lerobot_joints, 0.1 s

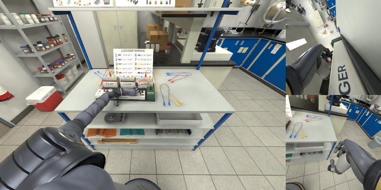R joints 53 64 -18 114 80 -90 43, 497 -302 300, 0 35 -94, 100 0 0, 15, tips 17 26 106, 17 68 108, 6 44 74, -9 40 66, -22 39 60. L joints 13 45 -4 75 128 -48 -161, 630 394 72, 97 -6 -23, 3 99 -15, 0, tips 11 -37 105, 19 -55 109, 7 -45 63, -10 -43 56, -22 -42 51. Torso joints 712. Base. Head 31 42. Camera 119 41 570, 64 38 -67, 52 -86 0
{"right_j1.pos": 53.3, "right_j2.pos": 64.0, "right_j3.pos": -18.4, "right_j4.pos": 114.0, "right_j5.pos": 80.1, "right_j6.pos": -89.9, "right_j7.pos": 43.2, "right_grip.pos": 15, "right_thumb_x.pos": 17.5, "right_thumb_y.pos": 26.1, "right_thumb_z.pos": 106.5, "right_index_x.pos": 17.2, "right_index_y.pos": 68.1, "right_index_z.pos": 107.6, "right_middle_x.pos": 6.4, "right_middle_y.pos": 43.6, "right_middle_z.pos": 74.4, "right_ring_x.pos": -9.5, "right_ring_y.pos": 39.8, "right_ring_z.pos": 65.7, "right_little_x.pos": -21.5, "right_little_y.pos": 39.2, "right_little_z.pos": 59.8, "left_j1.pos": 13.3, "left_j2.pos": 45.1, "left_j3.pos": -4.4, "left_j4.pos": 75.0, "left_j5.pos": 128.4, "left_j6.pos": -47.9, "left_j7.pos": -160.7, "left_grip.pos": 0, "left_thumb_x.pos": 11.4, "left_thumb_y.pos": -36.7, "left_thumb_z.pos": 105.5, "left_index_x.pos": 18.9, "left_index_y.pos": -55.3, "left_index_z.pos": 108.8, "left_middle_x.pos": 6.6, "left_middle_y.pos": -45.2, "left_middle_z.pos": 63.1, "left_ring_x.pos": -10.3, "left_ring_y.pos": -42.7, "left_ring_z.pos": 55.7, "left_little_x.pos": -21.8, "left_little_y.pos": -41.6, "left_little_z.pos": 51.1, "t1.pos": 711.9, "forward.pos": 0.0, "left.pos": 0.0, "turn_left.pos": 0.0, "pan.pos": 31.1, "tilt.pos": 42.1}

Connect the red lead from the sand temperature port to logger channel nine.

{"right_j1.pos": 54.0, "right_j2.pos": 63.4, "right_j3.pos": -18.9, "right_j4.pos": 113.8, "right_j5.pos": 79.7, "right_j6.pos": -90.4, "right_j7.pos": 43.3, "right_grip.pos": 16, "right_thumb_x.pos": 17.4, "right_thumb_y.pos": 26.2, "right_thumb_z.pos": 106.5, "right_index_x.pos": 17.5, "right_index_y.pos": 67.7, "right_index_z.pos": 107.5, "right_middle_x.pos": 6.7, "right_middle_y.pos": 43.7, "right_middle_z.pos": 74.2, "right_ring_x.pos": -9.5, "right_ring_y.pos": 40.5, "right_ring_z.pos": 65.4, "right_little_x.pos": -21.4, "right_little_y.pos": 39.3, "right_little_z.pos": 59.9, "left_j1.pos": 13.5, "left_j2.pos": 44.4, "left_j3.pos": -4.4, "left_j4.pos": 72.8, "left_j5.pos": 128.4, "left_j6.pos": -49.3, "left_j7.pos": -162.1, "left_grip.pos": 0, "left_thumb_x.pos": 19.4, "left_thumb_y.pos": -55.0, "left_thumb_z.pos": 94.8, "left_index_x.pos": 22.5, "left_index_y.pos": -36.0, "left_index_z.pos": 94.9, "left_middle_x.pos": 6.6, "left_middle_y.pos": -45.3, "left_middle_z.pos": 63.1, "left_ring_x.pos": -10.6, "left_ring_y.pos": -42.6, "left_ring_z.pos": 55.7, "left_little_x.pos": -21.4, "left_little_y.pos": -41.5, "left_little_z.pos": 51.1, "t1.pos": 711.3, "forward.pos": 0.0, "left.pos": 0.0, "turn_left.pos": 0.0, "pan.pos": 31.1, "tilt.pos": 42.1}
